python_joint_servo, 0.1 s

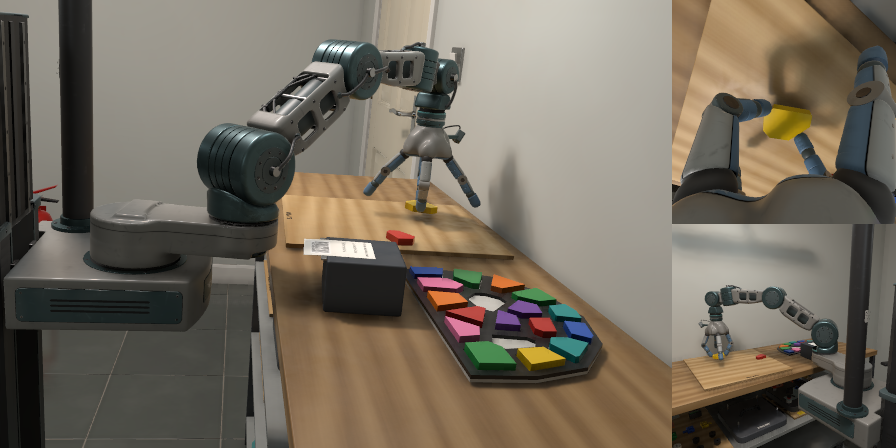R joints 9 -49 48 49 -1 82 146, 610 306 52, 0 0 -100, -26 -97 0, 51, tips 0 -35 157, 115 0 146, 0 35 158, -113 0 147. Torso joints 519. Base. Camera 187 -1038 359, 17 95 -26, 98 -15 9
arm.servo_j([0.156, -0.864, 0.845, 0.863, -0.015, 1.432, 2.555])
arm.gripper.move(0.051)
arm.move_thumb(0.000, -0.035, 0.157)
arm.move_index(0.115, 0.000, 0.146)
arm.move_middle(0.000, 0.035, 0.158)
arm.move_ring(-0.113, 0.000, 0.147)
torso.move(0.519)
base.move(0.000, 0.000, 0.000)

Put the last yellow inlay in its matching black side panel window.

arm.servo_j([0.222, -0.898, 0.759, 0.926, -0.017, 1.455, 2.578])
arm.gripper.move(0.037)
arm.move_thumb(0.000, -0.032, 0.157)
arm.move_index(0.115, 0.000, 0.145)
arm.move_middle(0.000, 0.029, 0.157)
arm.move_ring(-0.114, 0.000, 0.146)
